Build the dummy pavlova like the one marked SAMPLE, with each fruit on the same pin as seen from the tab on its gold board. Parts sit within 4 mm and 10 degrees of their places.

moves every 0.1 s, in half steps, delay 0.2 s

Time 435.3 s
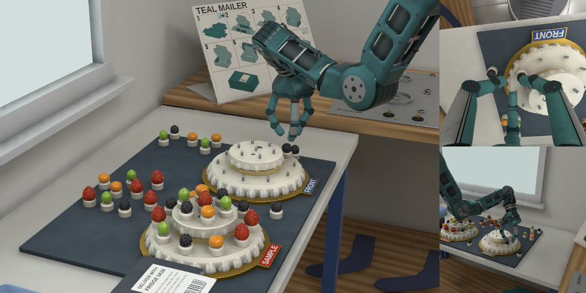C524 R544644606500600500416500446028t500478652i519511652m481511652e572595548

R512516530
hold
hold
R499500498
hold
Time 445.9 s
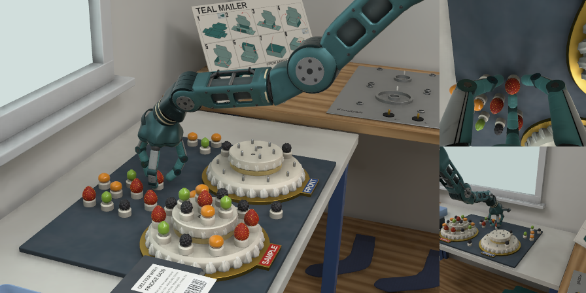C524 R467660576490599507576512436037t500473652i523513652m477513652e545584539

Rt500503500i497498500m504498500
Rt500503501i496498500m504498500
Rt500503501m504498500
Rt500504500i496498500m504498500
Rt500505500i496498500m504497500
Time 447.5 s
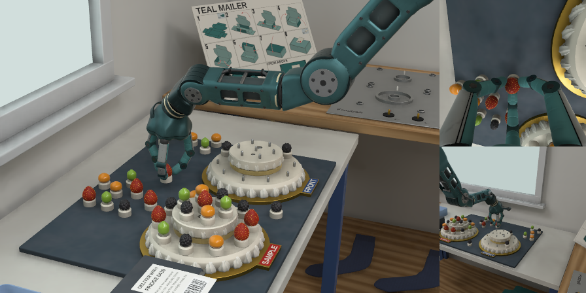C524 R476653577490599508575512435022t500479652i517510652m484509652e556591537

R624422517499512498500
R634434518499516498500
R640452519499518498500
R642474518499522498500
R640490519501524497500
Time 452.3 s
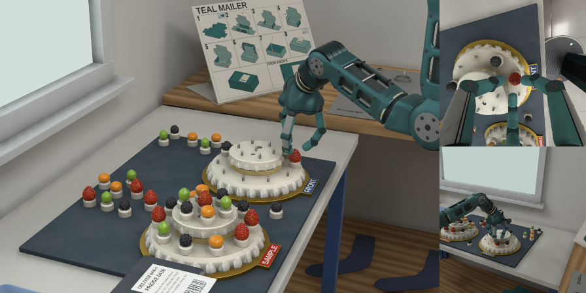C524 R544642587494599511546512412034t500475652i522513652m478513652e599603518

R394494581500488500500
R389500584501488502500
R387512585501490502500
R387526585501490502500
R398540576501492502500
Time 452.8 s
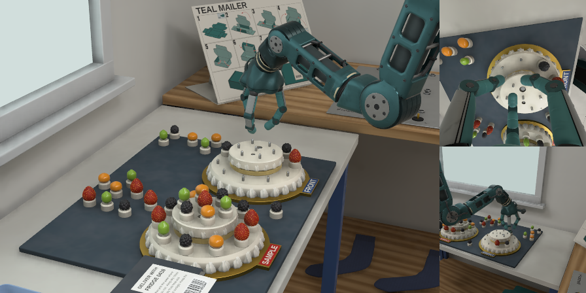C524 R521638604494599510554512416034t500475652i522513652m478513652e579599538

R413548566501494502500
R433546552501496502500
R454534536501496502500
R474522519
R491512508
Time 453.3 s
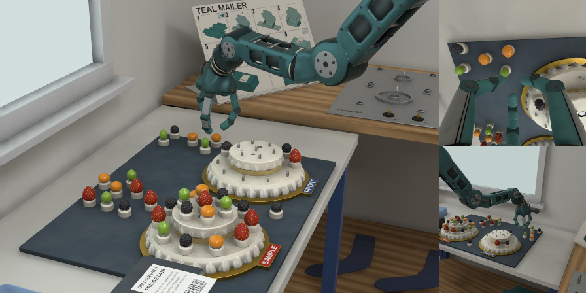C524 R497647622493599509559511420034t500475652i522513652m478513652e558584557

hold
R500500500
R500500500
R500508500t500501500i499499500m502499500
R500526500t500505498i495497498m506497498
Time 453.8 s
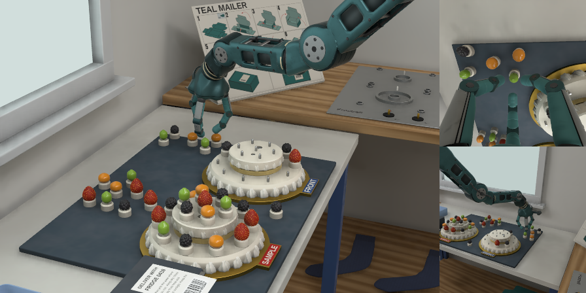C524 R493650625493599509560512421034t500475652i522513652m478513652e554580561

R500538500t500501500i499500500m501499500
R500544500t500504498i495497498m505497498
R500536500t500499501i501501501m498501501
R500520500
hold
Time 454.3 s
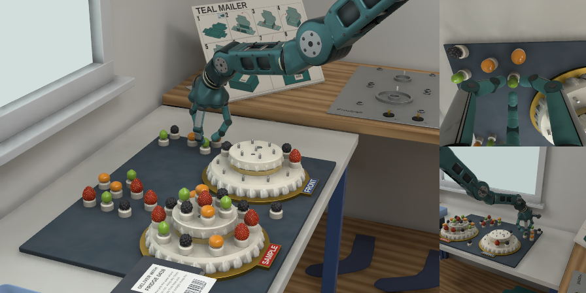C524 R493658625493599509560512421026t500478651i518511651m482510651e551576564

hold
hold
R500500500t500505500i497498500m504498500
hold
Rt500505500i496498500m504498500
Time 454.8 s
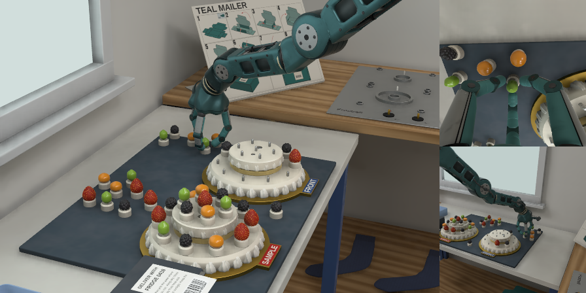C524 R493659625493599509560512421030t500477652i520511652m480512652e551575564

Rt500505500i496498500m504498500
Rt500505500i496498500m504498500
Rt500505500i496498500m504497500
Rt500502498i497498498m503498498
Rt500506497i493496496m508495496
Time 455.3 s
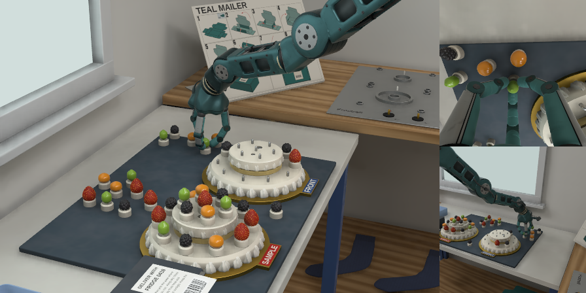C524 R493659625493599509560512421018t500484653i516509652m484509653e551575565

Rt500509495i488493493m512493493
Rm512493493
R500496500
R503488498
R508476491
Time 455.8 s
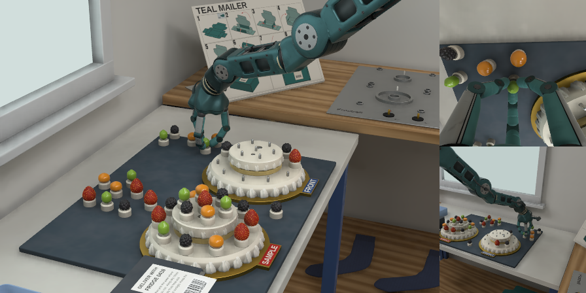C524 R493659625493599509560512421016t500485652i514508652m486508652e551575565

R519462480
R527452471
R539444459500502500500
R548436450
R556432441500502500500
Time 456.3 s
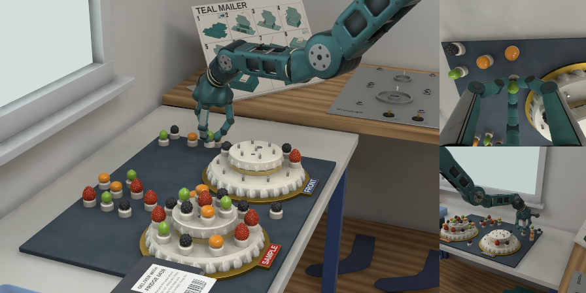C524 R498651621493599509560512421016t500485652i514508652m486508652e561587554

R569432427500502500500
R581438412
R589456406499504498500
R589476406
R580500418
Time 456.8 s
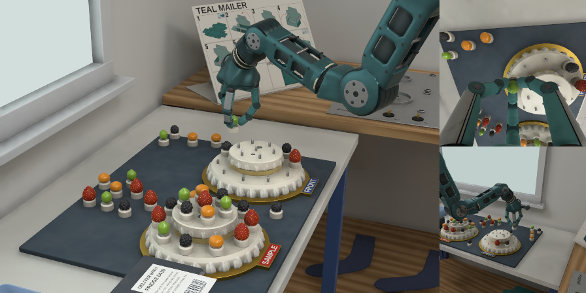C524 R513636605492599510558513420016t500485652i514508652m486508652e574597541

R565518433499502498500
R545524454
R527520471
R511512487
hold
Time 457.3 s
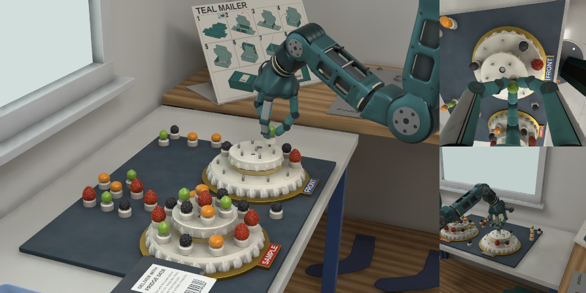C524 R531636585493599510557512418016t500485652i514508652m486508652e592602524

hold
hold
hold
R501500502
R499502503
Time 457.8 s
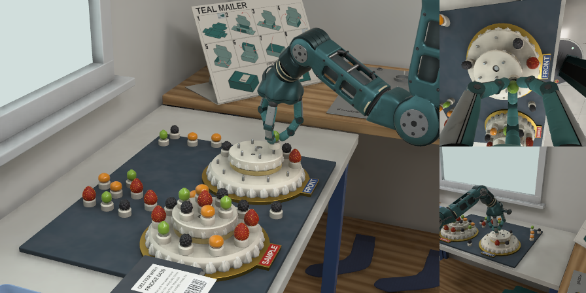C524 R533637584493599510557512418016t500485652i514508652m486508652e594603522

R499506503
R498510501
R500512500
R500512500
R500512500
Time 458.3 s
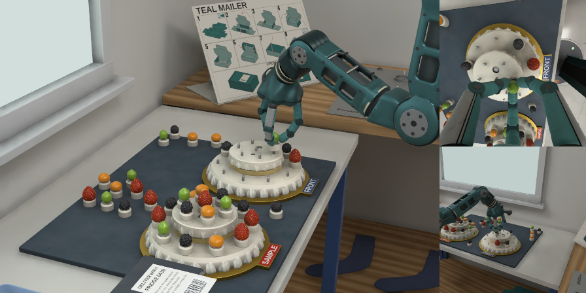C524 R533639584493599510557512418016t500485652i514508652m486508652e594603522

R500512500
R500510500
R500506500
hold
hold
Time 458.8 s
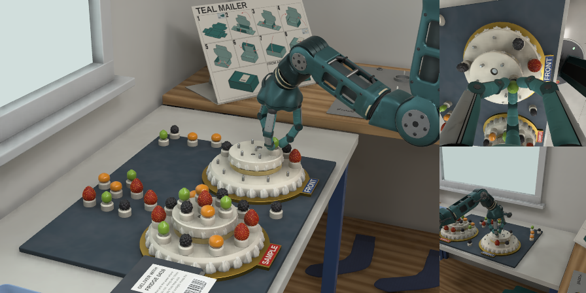C524 R533641584493599510557512418016t500485652i514508652m486508652e594603522

Rt500505498i493496497m507496497
Rt500501500i499499500m501499500
Rt500499500i501500500m499500500
Rt500499500i501501500m499501500
Rt500498499i502501499m498501499
Rt500497500i502501500m498501500
Rt500496500i503502500m497502500
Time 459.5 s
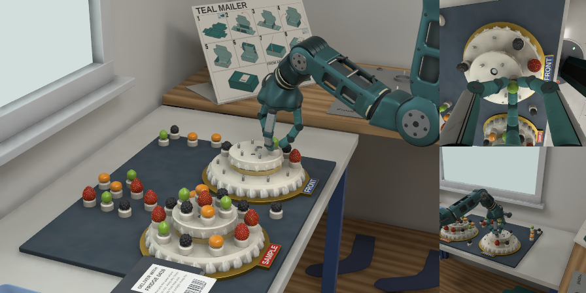C524 R533642584493599510557512418020t500483652i516509652m484509652e595603522

Rm498501500
Rt500498500i501501500
Rt500499500
R500496500m499500500
R500490500
R498478501
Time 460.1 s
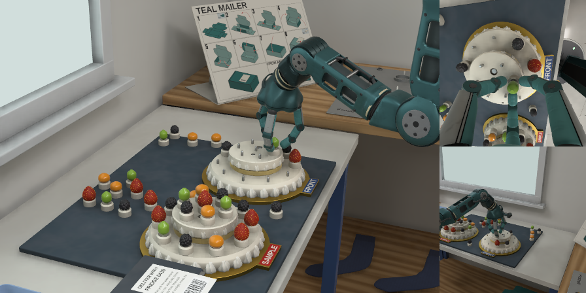C524 R533642584493599510557512418026t500479652i519511652m482511652e595603522

R496462500
R486456496501498502500
R465462490501494502500
R437476483501488502500
R404488476504484502500
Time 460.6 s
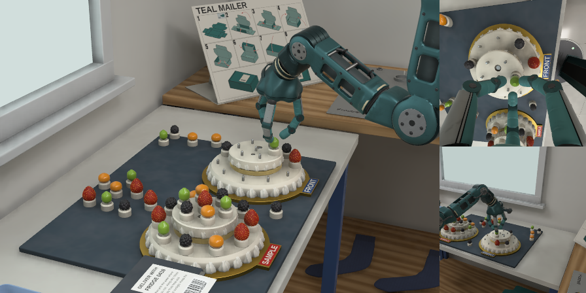C524 R531634584493599510557513419027t500478652i519511652m481511652e592602524

R383498472504482502500
R368500467505482504500
R366504466505484504500
R365514464503486505500
R365528464504488507500
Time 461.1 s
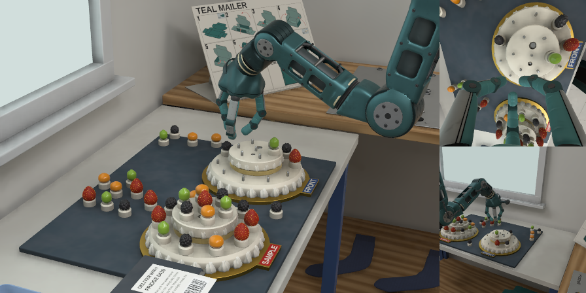C524 R503632577489599512568517428027t500478652i519511652m481511652e575600530

R366546466504490507500
R370560466504492507500
R383566472504494507500
R406560475503496505500
R437542483502496503500
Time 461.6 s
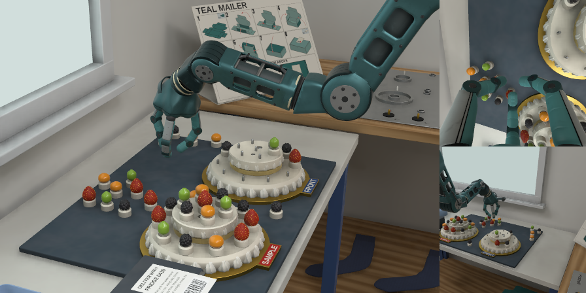C524 R472641569485598514573521435027t500478652i519511652m481511652e557593531

R465524490
R487510498
hold
hold
hold
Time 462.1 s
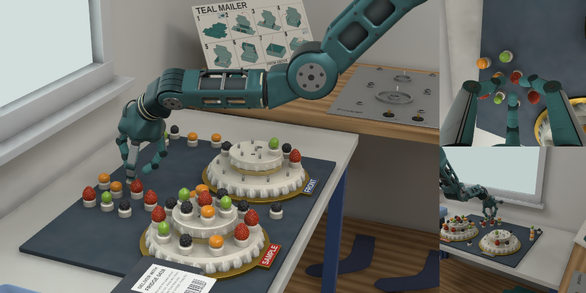C524 R457650565482597516574524437027t500478652i519511652m481511652e544584532

hold
R499502503
hold
hold
hold
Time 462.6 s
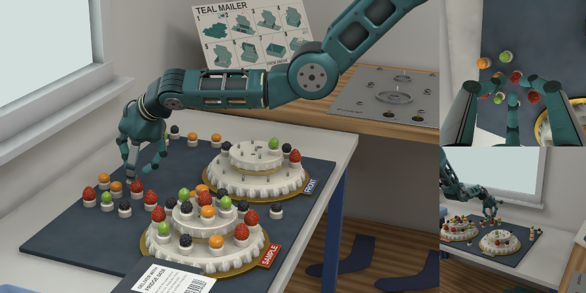C524 R457650565482597515574524437027t500478652i519511652m481511652e544584532

Rt500495500i504503500m496502500
Rm495503500
hold
Rt500498500i502501501
R501506502
R501524502
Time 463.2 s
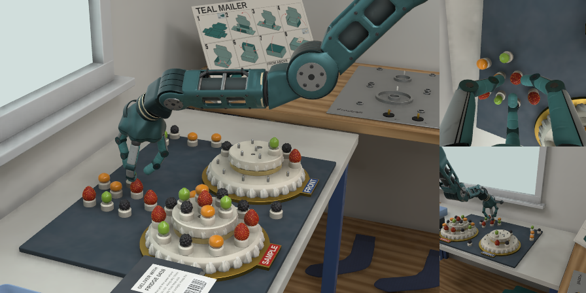C524 R457650565482597515574524437036t500474652i522513652m477513652e544584532

R498540501
R498548501
R500540500
R500522500
hold
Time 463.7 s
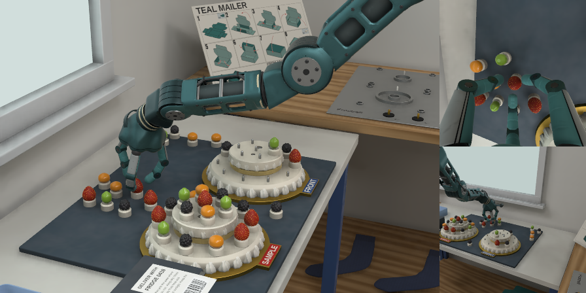C524 R457657565482597515574524437038t500473652i523513653m476514652e540581532

hold
hold
hold
Rt500502500i498499500m501500500
Rt500505500i495497500m504498500
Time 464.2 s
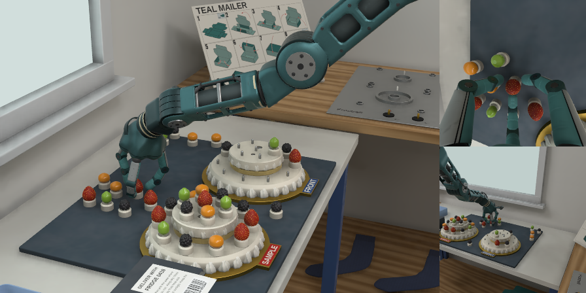C524 R457660565482597515574524437038t500473652i523513653m476514652e539580533

Rt500505500
Rt500505500i495497499m504498500
Rt500505500i495497499m504498500
Rt500505500i495497500m504498500
Rt500505500i498499500m501499500
Rt500503498i496498498m504498498
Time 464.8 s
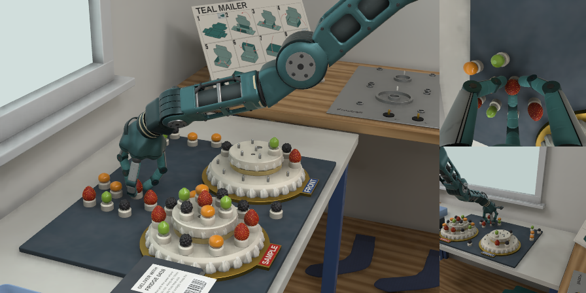C524 R457660565482597515574524437026t500479653i518510652m480511652e539580533

Rt500506497i491495495m509495496
Rt500509495i487493493m513493494
hold
R503492501501502502500
R507482501
R522466502500506500500
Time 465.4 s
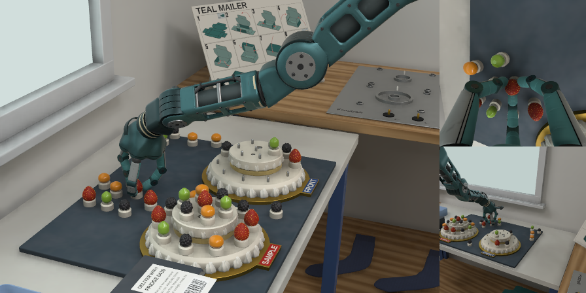C524 R457660565482597516574524437022t500482652i516509652m482511652e539580533

R539450503500510500500
R559438506500516500500
R580430507500522500500
R595424510499526498500
R614426511499532498500
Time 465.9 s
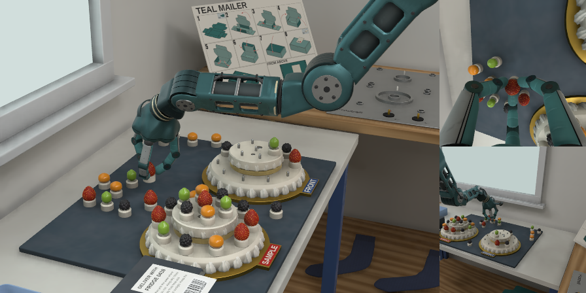C524 R466648566482597517568525431022t500482652i516509652m482511652e551589530

R627434513500538500500
R637454514502542499500
R640474515501546497500
R638490516499548498500
R638498516499552498500
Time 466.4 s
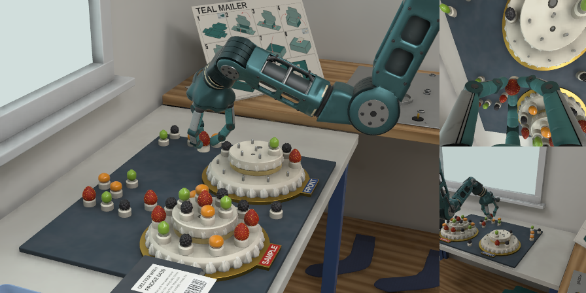C524 R497633569488597522544525414022t500482652i516509652m482511652e571599527

R633506516501552497500
R626512516501552497500
R604526512501546497500
R579542510502536499500
R547554506502522499500
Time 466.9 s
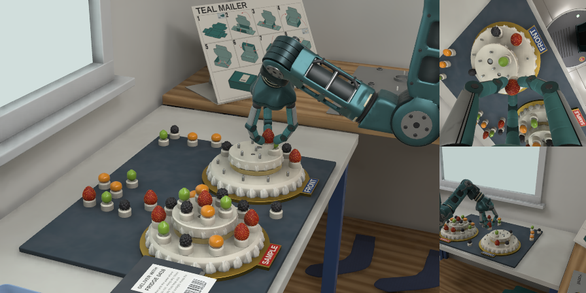C524 R534634573499597524500524403022t500482652i516509652m482511652e593603522

R523558503500512500500
R505546502
R501532502
R498514501
R500506500
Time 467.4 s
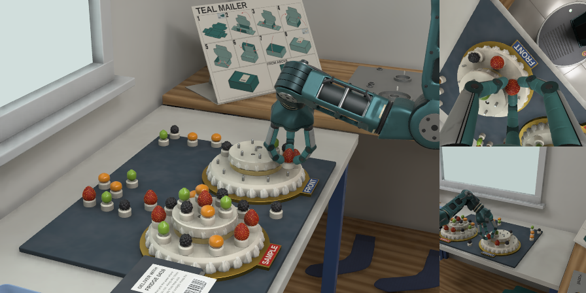C524 R540646574502597524489524404022t500482652i516509652m482511652e598603520

R500500500
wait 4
R499498498
hold
hold
hold
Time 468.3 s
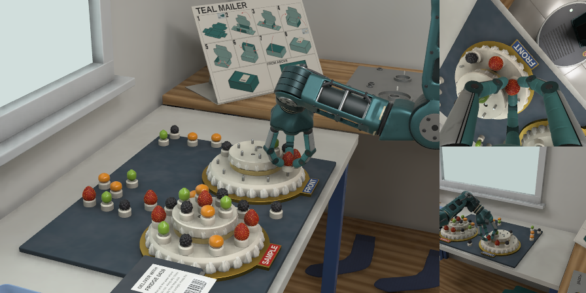C524 R540647574502597524489524404022t500482652i516509652m482511652e598603520

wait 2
R503504501
R503508501
R502512499
R500512500
R500512500
R500510500
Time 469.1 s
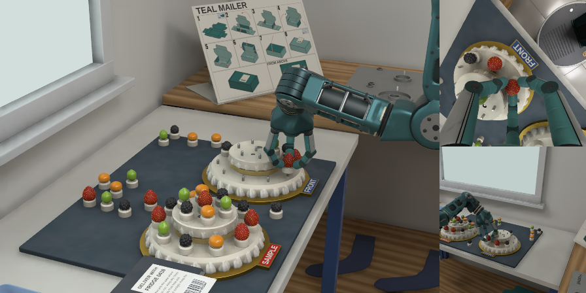C524 R540649574502597524489524404022t500482652i516509652m482511652e599603520

R500510500
R500508500
hold
Ri488494494m512494494
hold
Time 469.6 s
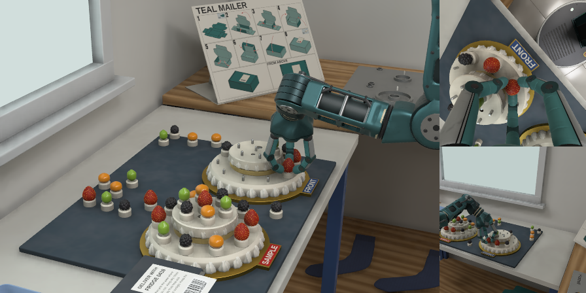C524 R540651574502597524489524404022t500482652i516509652m482511652e599603519

Rt500507497i489495495m511495495
Rt500503499i495498498m504498498
Rt500499500i501500500m499500500
Rt500499500
Rt500498500i502501500m499501500
Rt500498500i502501500m498501500
Rt500496500i503502500m496502500
Ri504502500m497502500
Rt500497500m499501500
hold
Rt500499500
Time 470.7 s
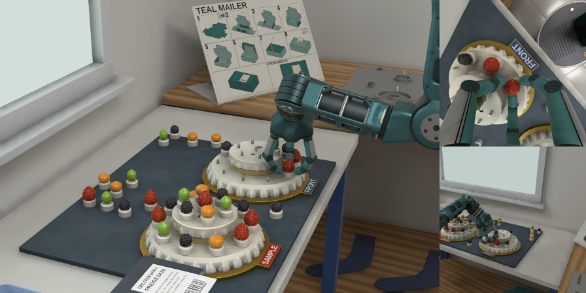C524 R540651574502597524489524404033t500476652i521512652m477513652e599603519

R500492500
R500482500
R500462500
R498442501
R494430510499498498500
R487430521501494497500
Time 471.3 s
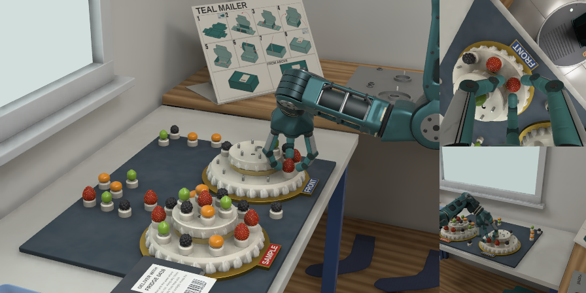C524 R540647574502597524489524404034t500475652i522513652m478513652e599603520

R469444547502488499500
R452462573500480500500
R438480597500472500500
R429494614500466500500
R424506621500462500500
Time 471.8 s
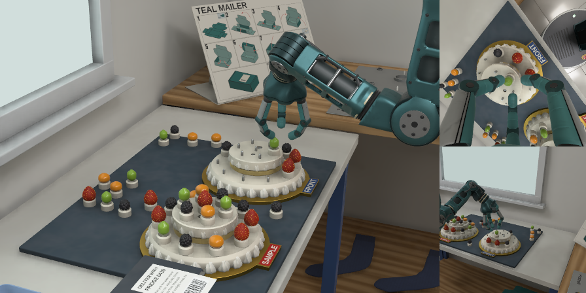C524 R533632585500597524500524403034t500475652i522513652m478513652e586602526

R422518622501462502500
R422538622501460502500
R421556621501460502500
R431562606501464502500
R443562590502470503500
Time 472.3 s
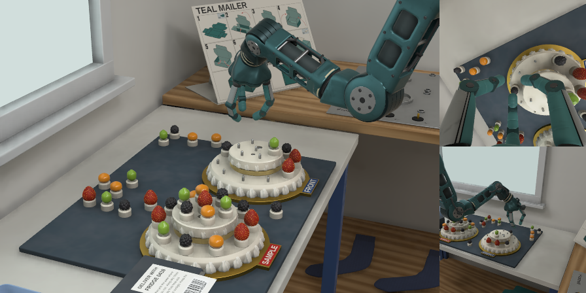C524 R513636616493597522532523408034t500475652i522513652m478513652e569594546

R456554569502478503500
R468540548502484503500
R481524527501490502500
R492512509
hold
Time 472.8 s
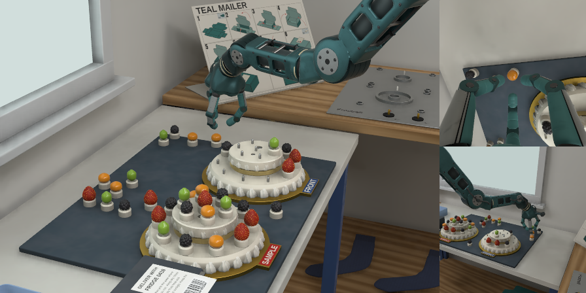C524 R501648635488597520550524416034t500475652i522513652m478513652e561585560

hold
hold
hold
R500500500500498500500
R500502500
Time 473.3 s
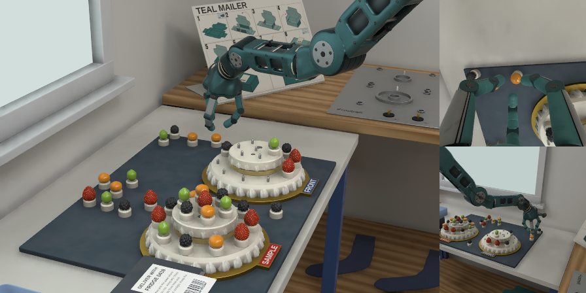C524 R500650636487597520551524418034t500475652i522513652m478513652e559583562

hold
hold
hold
R499518498t500499500i501500500
R499538498
R500550500
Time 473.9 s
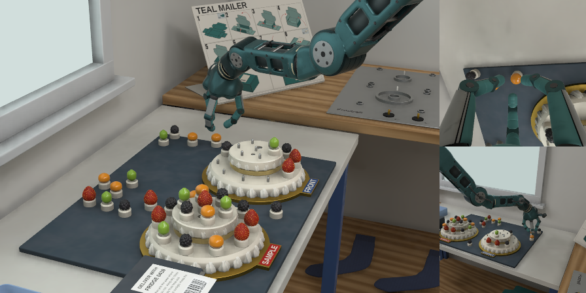C524 R500650636487597520552524418034t500475652i522513652m478513652e560583562

R498544501
R500528500
hold
hold
hold
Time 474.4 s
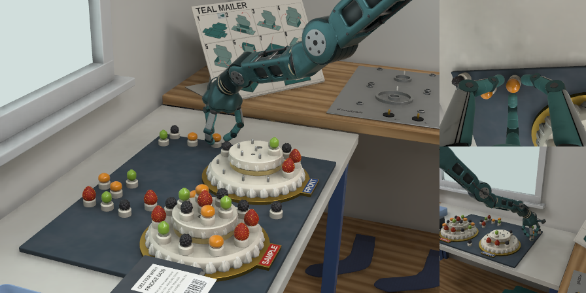C524 R500660636487597520552524418036t500474652i523513652m478513652e556578566

hold
Rt500503500i498499500m502499500
Rt500505500i496498500m504498500
Rt500505500
Rt500505500i496498500m504498500
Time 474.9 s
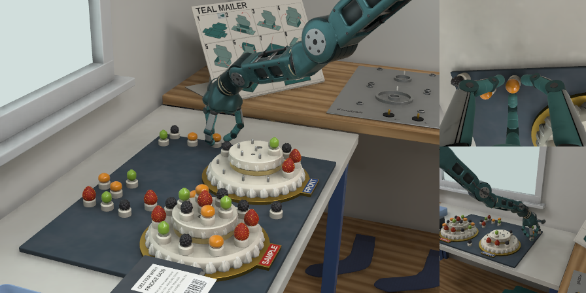C524 R500660636487597520552524418033t500475652i522513652m478513652e556578566

Rt500505500i496498500m504498500
Rt500505500i496498500m504498500
Rt500500499i498499500m500500501
Rt500503498i495497498m504497498
Rt500507496i491495495m509495495
Rt500511496i487493493m513493493
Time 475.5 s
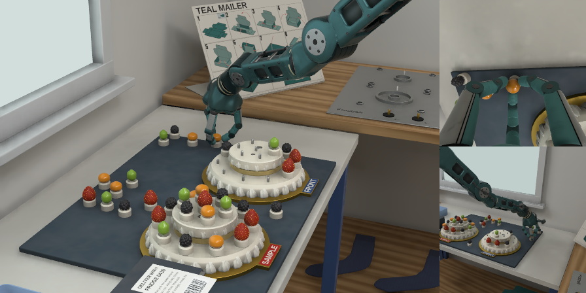C524 R500660636487597520552524418023t500481653i518510653m482510653e556578566

R501500497500502500500t500510496
R505492488500506500500
R510480473500512500500
R517464453500522500500
R523452439502530499500
